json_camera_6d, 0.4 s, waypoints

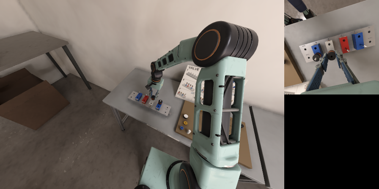R 92 16 770, 0 64 77, -88 -37 31, 30. Base. Head 24 50. Camera 693, 0 -64 -77
{"arm": {"position": [0.092, 0.016, 0.770], "rotation": [-0.483, 0.670, -0.563, -0.876, -0.369, 0.311], "gripper": 0.030}, "base": [0.000, 0.000, 0.000], "head": [0.413, 0.874]}

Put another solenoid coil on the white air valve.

{"arm": {"position": [0.092, 0.029, 0.785], "rotation": [-0.483, 0.672, -0.562, -0.876, -0.370, 0.311], "gripper": 0.021}, "base": [0.000, 0.000, 0.000], "head": [0.414, 0.874]}
